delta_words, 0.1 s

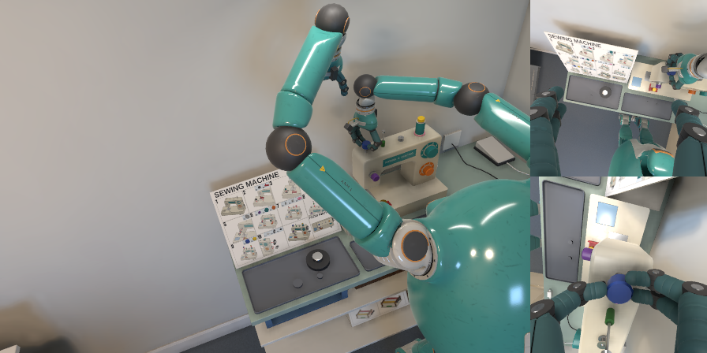R 211 839 1049, 1 100 0, -55 1 84, 21, tips 0 -21 129, 12 15 130, -12 20 131. L 61 536 891, -14 96 24, 90 2 44, 126, tips 0 75 145, 12 -74 147, -12 -74 147. Base. Camera 1136, -11 65 75, 99 17 0

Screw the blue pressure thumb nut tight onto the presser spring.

R right 2 away 1 cw 13 close 16t500506498i500496498m500491496 L right 1 down 1 away 1 tipaway 0 B500500500
